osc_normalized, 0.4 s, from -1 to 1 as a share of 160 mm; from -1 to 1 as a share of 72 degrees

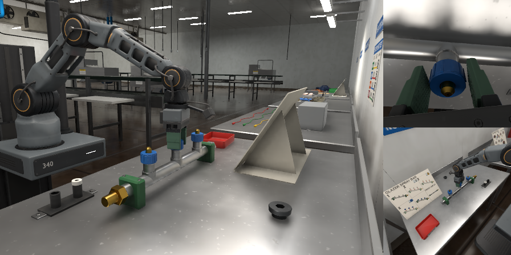R 587 110 974, 1 0 -100, 30 -95 1, 49. Camera 1023 -526 1178, -51 84 -20, 85 52 2

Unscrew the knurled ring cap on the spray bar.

[-0.002, 0.002, 0.001, 0.009, 0.000, -0.664, -0.04]
